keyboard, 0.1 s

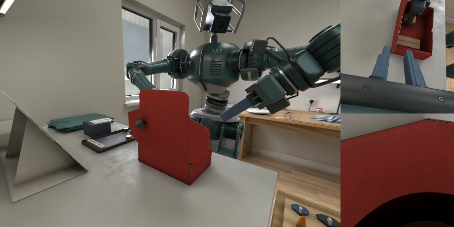R -41 291 585, 0 100 0, -79 0 61, 35. L 143 82 371, -60 64 47, 60 -2 80, 24. Base. Camera 1127, 0 22 98, 100 -2 0

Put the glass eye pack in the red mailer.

R> f4 z10
